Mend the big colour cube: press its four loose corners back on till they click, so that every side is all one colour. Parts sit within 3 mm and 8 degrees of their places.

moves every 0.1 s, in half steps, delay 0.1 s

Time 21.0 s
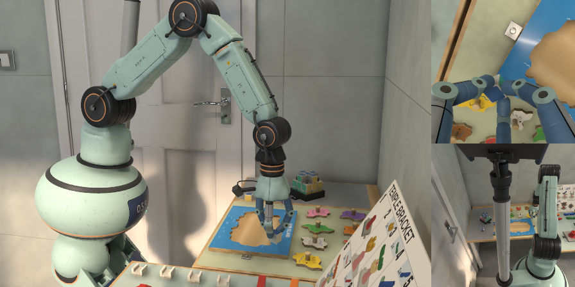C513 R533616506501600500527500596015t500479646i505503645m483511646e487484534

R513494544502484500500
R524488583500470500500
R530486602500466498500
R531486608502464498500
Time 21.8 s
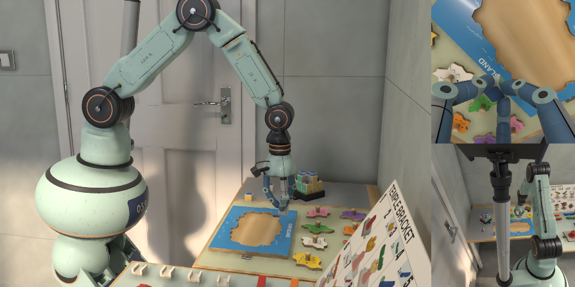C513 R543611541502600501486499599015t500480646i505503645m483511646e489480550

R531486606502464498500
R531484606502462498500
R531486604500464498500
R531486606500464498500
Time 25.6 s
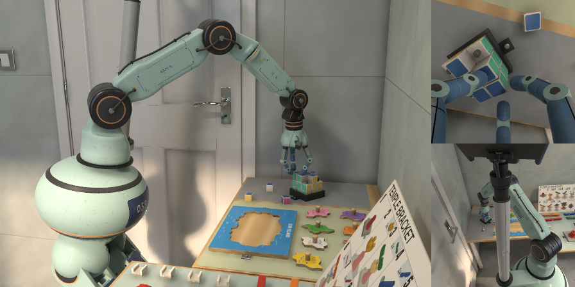C513 R568611616505600504415503552041t500468646i519512646m473516647e500496588

R495486505498500502500
R492484512497500505500
R488490521495500507500
R483500528495500507500
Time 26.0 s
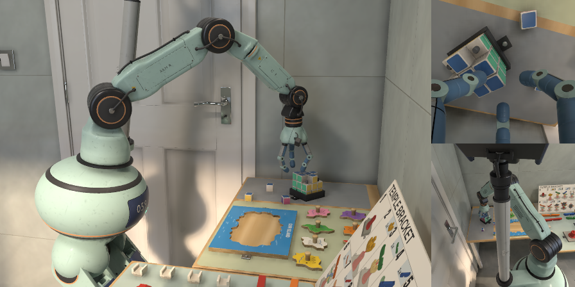C513 R566608618503600502415501552046t500469646i527516647m473516647e499495590

R486512523497500505500
R492518512
R497520505500500502500
R498522502
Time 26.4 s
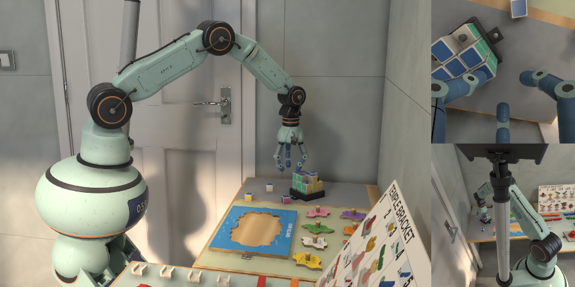C513 R564610622500600500415500552046t500469646i527516647m473516647e499497592

R500522500
R498526500
Rt500498502
R496522503t500497503
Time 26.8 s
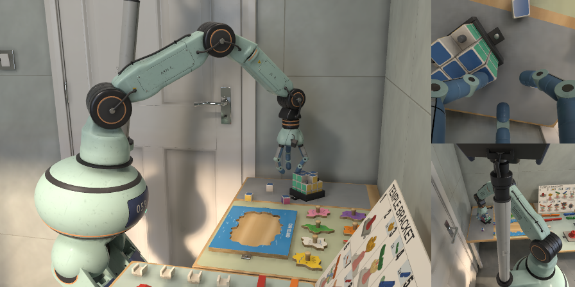C513 R564612622501600500415501552045t500471645i527516647m473516647e500498593

Rt500496503
Rt500495503
R496520503t500492503i503501500m498501500
R496506503t500490504
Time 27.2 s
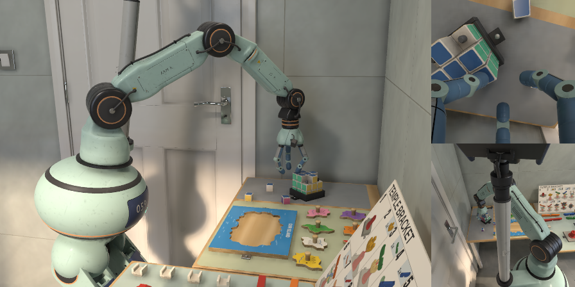C513 R564612622502600500415502553045t500471645i527516647m473516647e499498593

R494490503502502502500t500490504
R481474506510514488500t500491503m499501500
R461468510517528474500t500498500
R438486514516544478500t500503498
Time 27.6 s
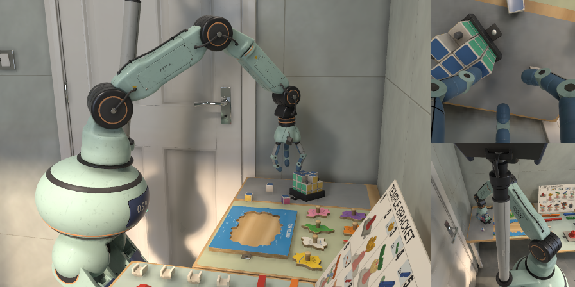C513 R560607623512599505421506561055t500461649i530517647m471517647e494488591

R427518520513556493500t500504498
R435550523511562506500t500503499
R449566518509562513500t500502499
R466560513496552523500
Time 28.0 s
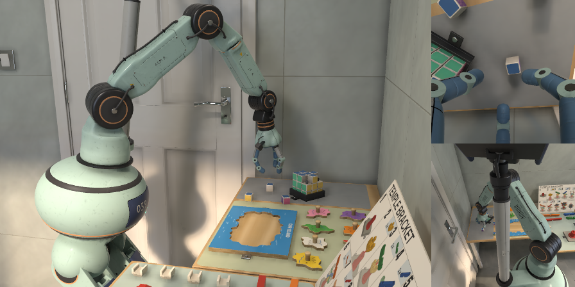C513 R548614627515599508450501587053t500465647i530517647m471517647e490485592

R480542510490538531500
R489522506492520522500
hold
hold
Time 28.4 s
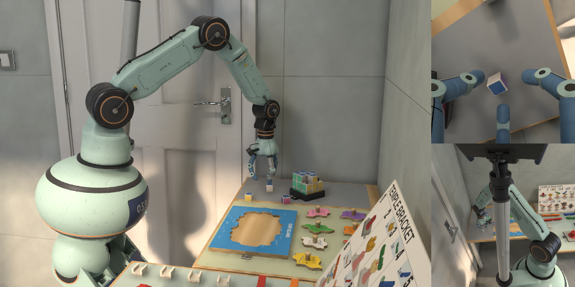C513 R543622629500600501472499596052t500466646i530517647m471517647e495493597

hold
R508500509
R513500516
R509500513
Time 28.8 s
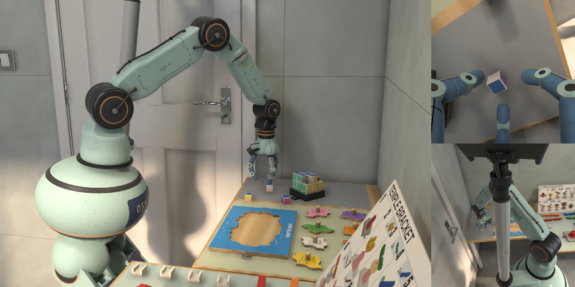C513 R544622630500600501472499596052t500466646i530517647m471517647e495494598

hold
hold
hold
R500512500t500504500i495498500m504497500
R500522500
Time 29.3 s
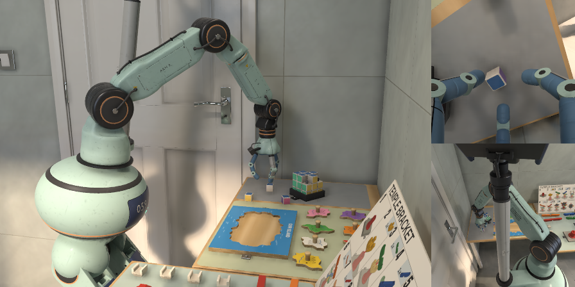C513 R545622631500600501472499596052t500466646i530517647m471517647e495495599

R502526500t500504500i495497500m504497500
R502524500t500504500i495497500m505498500
R500518500t500504500i495497500m505498500
R500512500t500504500i495497500m505498500
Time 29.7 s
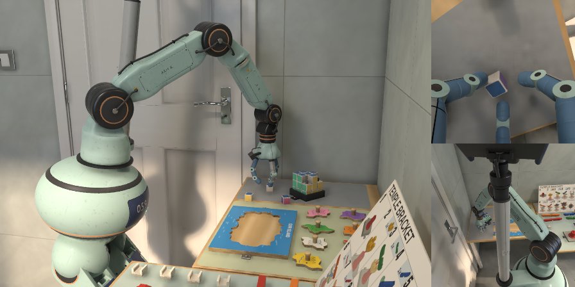C513 R545627631500600501472499596040t500472646i524514647m476514647e497499600

Rt500504500i495497500m505497500
Rt500504500i495497500m504497500
Rt500504500i495497500m504497500
Rt500504500i495497500m505497500
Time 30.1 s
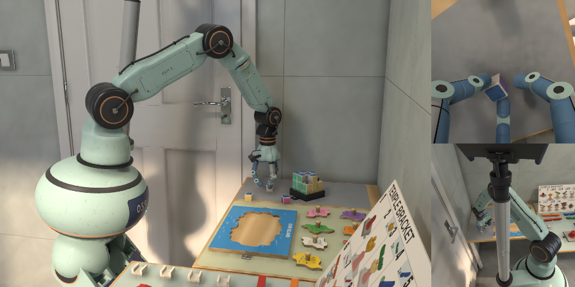C513 R545628631500600501472499596029t500476646i519511647m481511647e497499600

Rt500499500i495497500m500499500
Rt500499500i495497500
Ri495497500
Ri495497500
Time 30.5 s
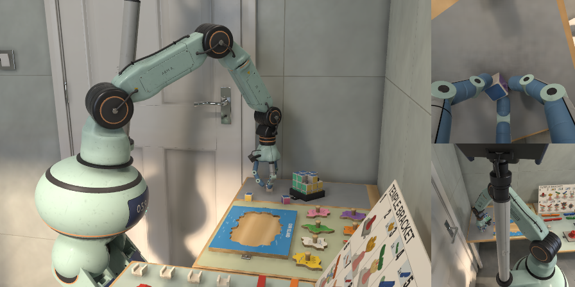C513 R545628631500600501472499596024t500476647i513508647m482511647e497499600

Ri495497500
Ri495497500
Ri494497499
Rt500504499i496497497m506497498
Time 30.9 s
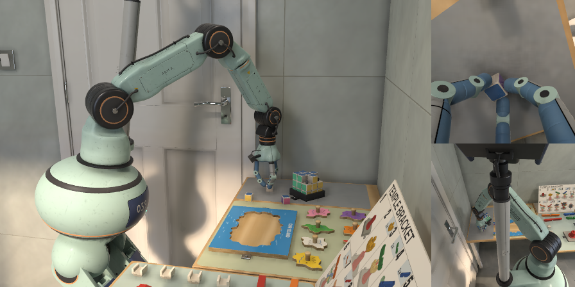C513 R545628631500600501472499596020t500476647i508505647m481511647e497499600

Rt500508497i493496494m511495495
Rm511494495
Rt500508497i493496496
hold
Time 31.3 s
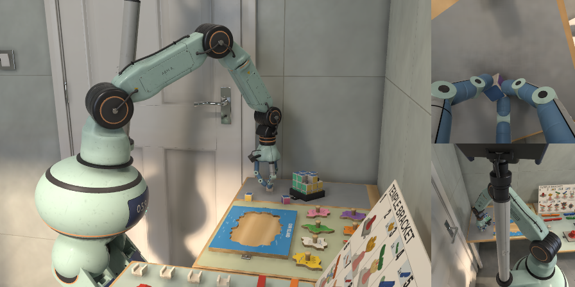C513 R545628631500600501472499596015t500478646i505503645m484510646e497499600

R500498500m508493496
R500490500
R500478500500502500500
R500462500498516500500
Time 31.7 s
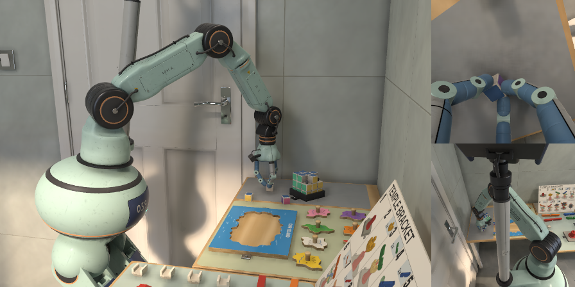C513 R545627631500600501472499596015t500478646i505503646m484510646e497498599

R500448500498532502500t500508497m509492495
R498440500498550502500
R500438500498564502500t500509497i492496496m510492495
R506440499498572502500t500510496i491496495m511491494
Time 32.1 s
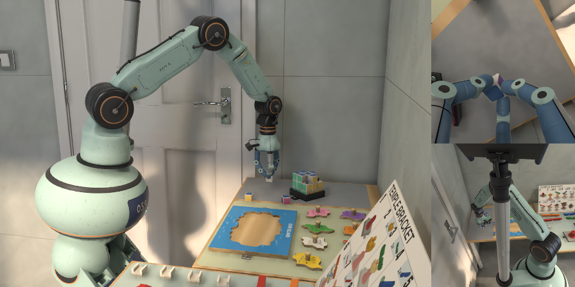C513 R545615631500600500500500600015t500478646i505503646m484510646e493490597

R515444495498572502500m512491494
R533460490498570502500
R548478485498570500500
R559494480496570501500
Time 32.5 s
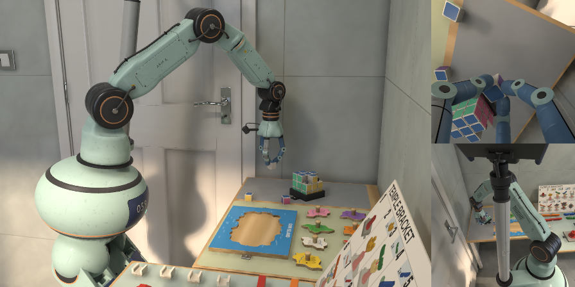C513 R548605630499600500546501589015t500478646i504503646m484510646e491488595

R567500477496570503500
R569504476496570503500
R569504476496572501500
R567504477496570499500
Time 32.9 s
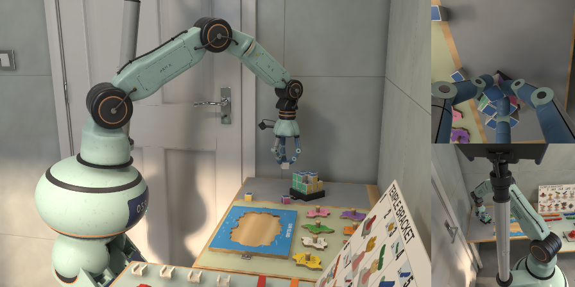C513 R564605624496600498588504548015t500478646i504503646m484510646e500499594

R567504477496570499500t500510496i492495495m511490494
R569504476496570499500
R569504476496570499500
R565504477496570499500
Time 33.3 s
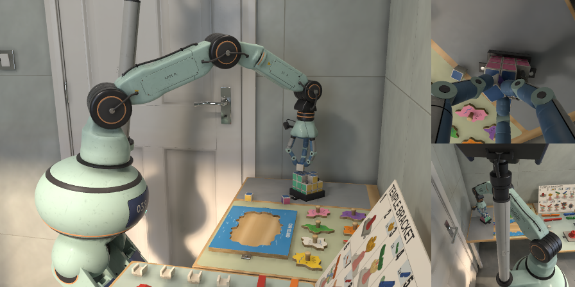C513 R578605619495600498600505496015t500478646i504503646m484509646e506513592

R559504478496568499500
R546504485496556499500
R529502492496542501500
R514502497498524500500
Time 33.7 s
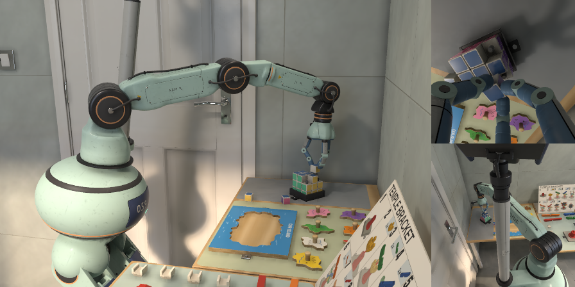C513 R589606615494600497588504452015t500478646i504503646m484509646e511533592

hold
R502500500
Ri493496495m511489493
hold
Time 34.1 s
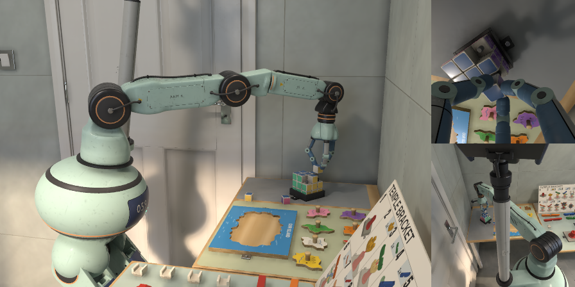C513 R590606614493600497584504446015t500478646i504503646m484509646e511536592

R500500500500498498500
R502506500499496494500t500508497i497499499m508492496
R502512500500494492500m508492495
R500516500m509491495
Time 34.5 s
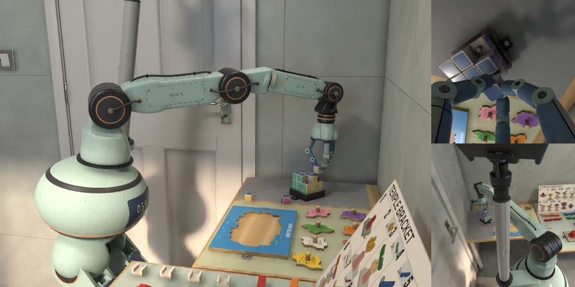C513 R591607614495600496585502448015t500478646i504503645m483509646e511532592

R500516500m508491495
R500516500i496498498
R500512500
R500506500
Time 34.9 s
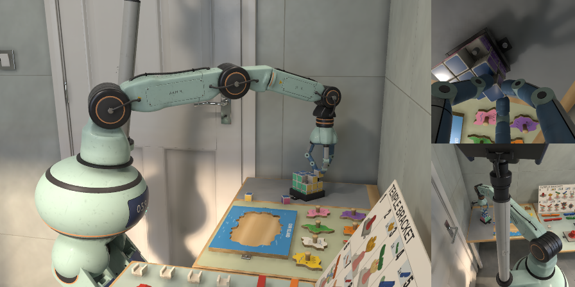C513 R591611614497600497586501449015t500478646i505503646m483509647e511530592

hold
hold
Rt500506497i497498498m506493496
R500500500500498500500t500502499i499499499m502498499
Rt500499500i501501500m499501500
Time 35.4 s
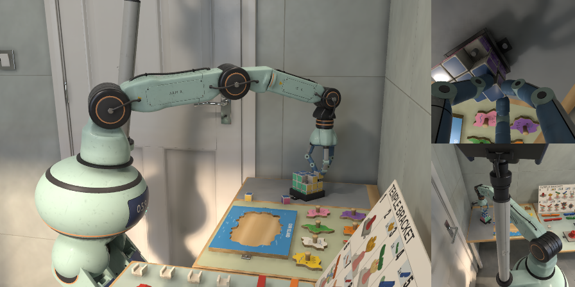C513 R591611614498600497586500450016t500478646i505503646m483509647e511530592

R500500500500502500500t500497500i503502500m497502500
Rt500495500i505503500m496502500
R500498500t500486500i521512500m489506499
R500494500t500490500m492505500
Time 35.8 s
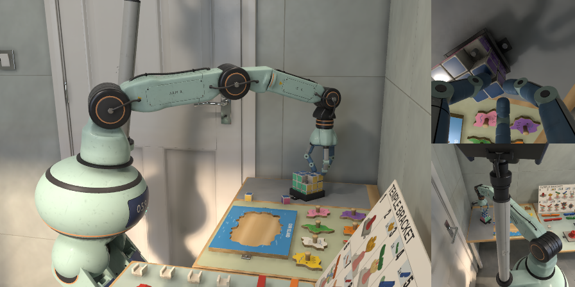C513 R591611614498600497586500449028t500471646i511506646m478512647e511530592

R500490498t500497500m494503500
R503484495t500503500
R506482489502500498500
R513490481503500495500
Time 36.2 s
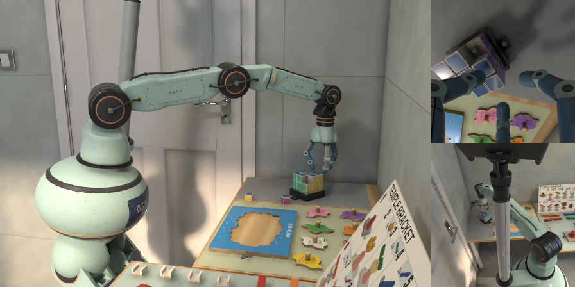C513 R592608613498600497586500449046t500468646i526515646m473515647e511528591

R516500477504500497500
R513512481
R508518488502500498500
R503522495
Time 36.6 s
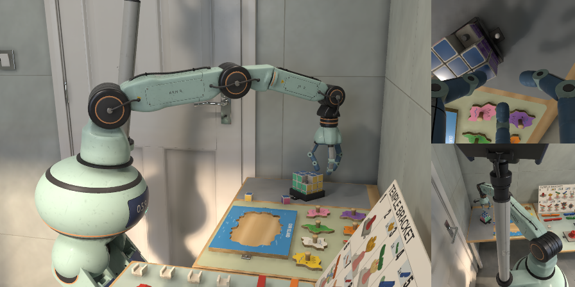C513 R594609609500600499586500449046t500469646i527516646m473515647e511529589

R502522500
R500520500
R500524500
R502524500
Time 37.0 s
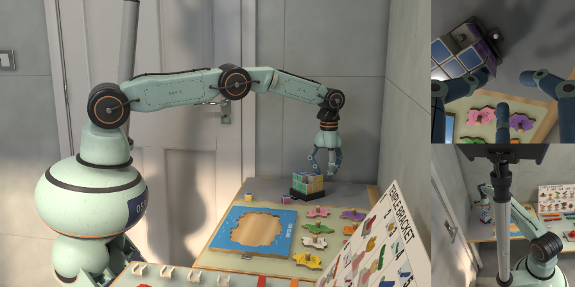C513 R594612609500600500586500449045t500470645i527516646m473515647e512530588

Rt500498502
hold
Rt500497503
R502518500498500498500t500494503i503501501m498502500
R502504500t500493503
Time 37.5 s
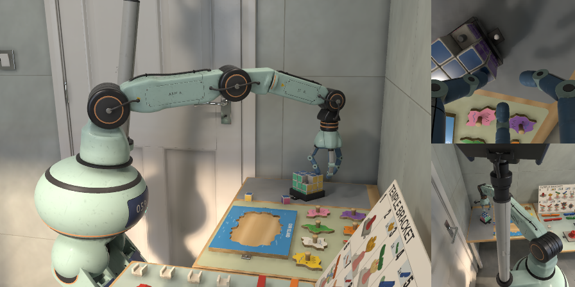C513 R594612609500600501586501449045t500471646i527516646m473515647e512531588

R500488498t500492502
R483472497498502498500t500492502i501501500
R461462497498506498500t500498500
R435474492500510498500t500502499
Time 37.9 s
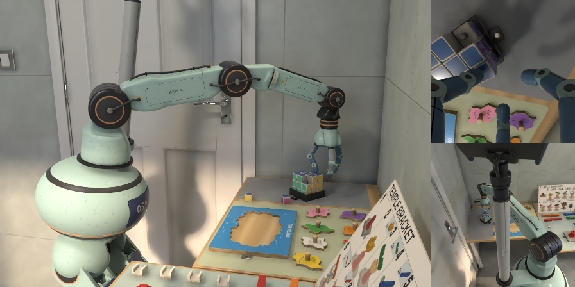C513 R593609609500600500586500448053t500463648i529517647m471517647e511525588

R414492488500514500500
R400500487500516500500
R396502488498514502500
R394504488498514502500t500501500
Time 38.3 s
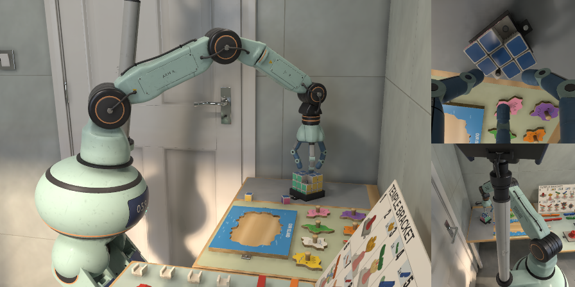C513 R576606607501600500580499441052t500465647i529517647m471517647e503500585

R398506487498514502500
R400516487500514502500
R404526488500514502500
R408536487498514502500
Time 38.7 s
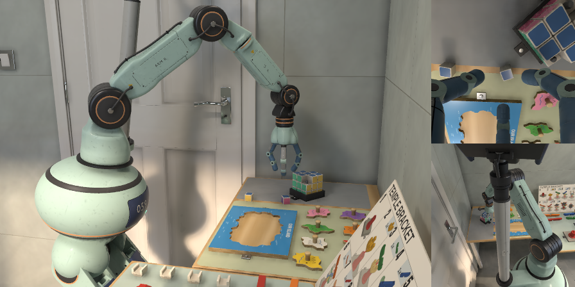C513 R554607605501600500574499433052t500466647i529517647m471517647e493485583

R414542488498514502500
R416546490500514502500
R419544491500514502500
R435534492500512502500
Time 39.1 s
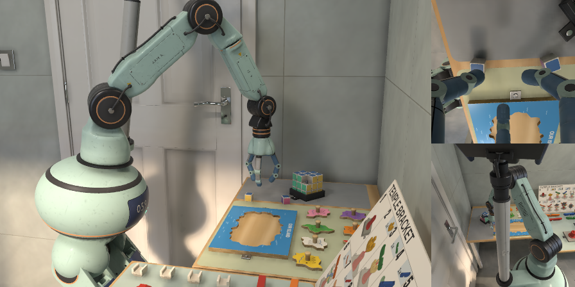C513 R534616603501600499566499425052t500466647i529517647m471517647e490481583

R456524494500508500500
R479512496500504500500
hold
hold
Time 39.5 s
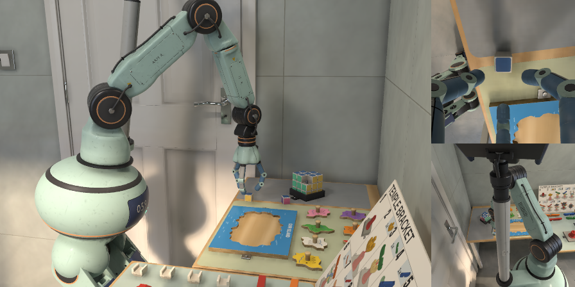C513 R524622602500600500561499421052t500466647i529517647m471517647e489481584

hold
R506500509
R509502517
R507502513
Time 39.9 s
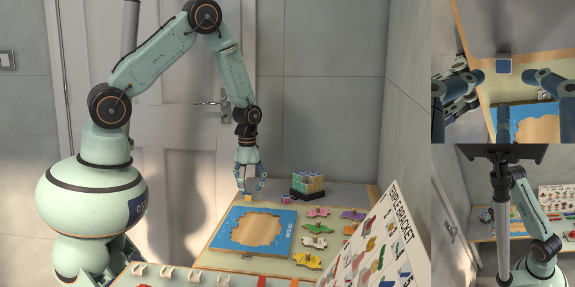C513 R525622603500600500561500421052t500466647i529517647m471517647e490481584

hold
hold
hold
R500510500t500506500i495497500m504497500
R500520500
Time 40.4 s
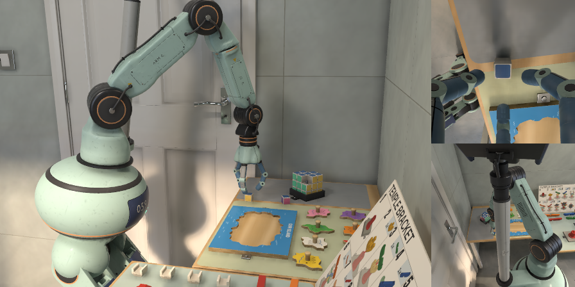C513 R525622604500600500561500421052t500466647i529517647m471517647e490482585

R500524500t500506500m504497500
R500522500t500506500i495497500m504498500
R500518500t500506500i495497500m504498500
R500512500t500506500i495497500m504498500
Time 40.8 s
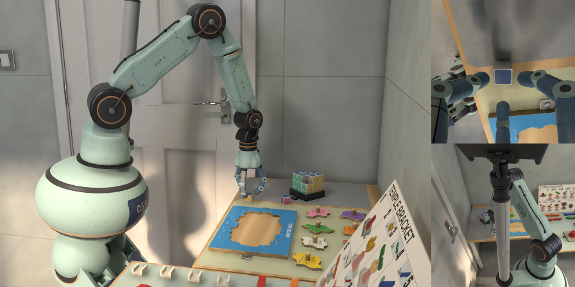C513 R525626604500600500561500421040t500473647i524514647m475514647e493485586

Rt500506500i495497500m504498500
Rt500506500i495497500m504498500
Rt500501500i499499500m504498500
Rm504497500
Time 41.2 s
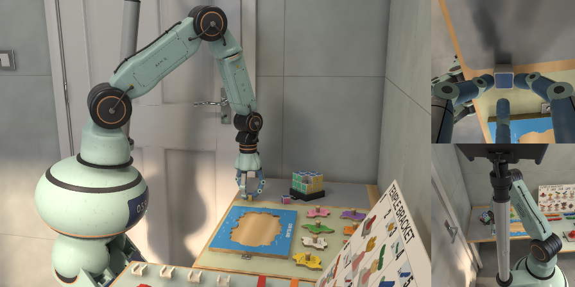C513 R525628604500600500561500421029t500480647i520512647m480512647e493486586

Ri500499499m504497500
Rm504497500
Rm505498500
Rm505498500
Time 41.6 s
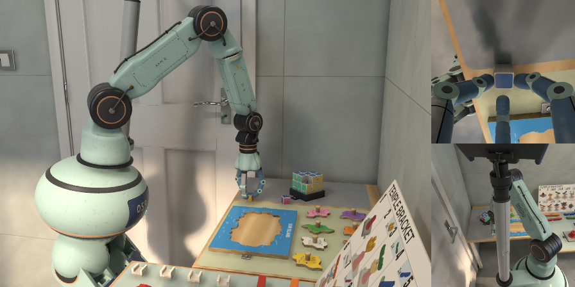C513 R525628604500600500561500421025t500479647i520512647m485508647e493486586

Rm505498500
Rm505497500
Rm505497500
Rm505497500
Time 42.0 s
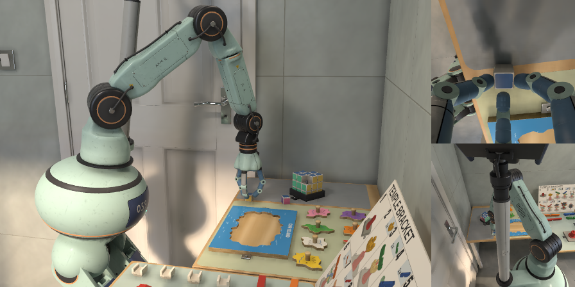C513 R525628604500600500561500421022t500479647i520512647m489506647e493486586

Rm505497500
Rt500503499i497498499m502499499
Rt500507497i493495497m506497496
Rt500511496i488493495m509494493
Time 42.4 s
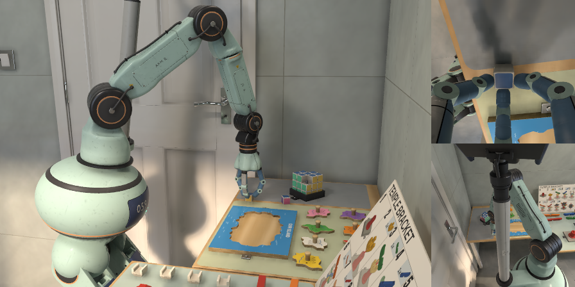C513 R525628604500600500561500421018t500479647i520512647m494504647e493486586

R500498500t500511495i487492493m511493492
R500482500
R502462502500498500500m509494494
R518442500500490500500m509495494
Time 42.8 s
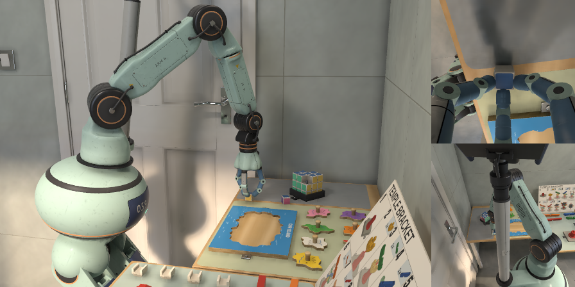C513 R525626604500600500561500421014t500481646i518512646m495503645e492485586

R541432500500478502500
R567440501502466502500
R588452501502458502500
R596460502502456502500
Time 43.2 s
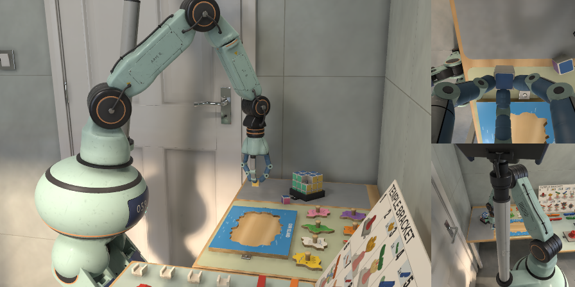C513 R534613604500600500573500431014t500481646i518512646m495503645e488479583

R598462501504454501500
R598472501504454501500
R600482501504454501500i489491495
R600494501504454499500
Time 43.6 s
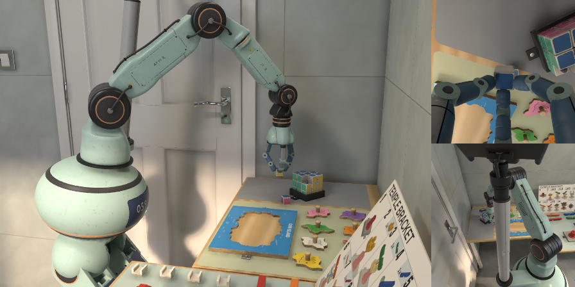C513 R555605604498600502591503460014t500481646i518512646m495503645e494486582

R598504501504454499500
R576508501504462497500
R553506500504472497500
R527502501502486498500i488490494m508496495
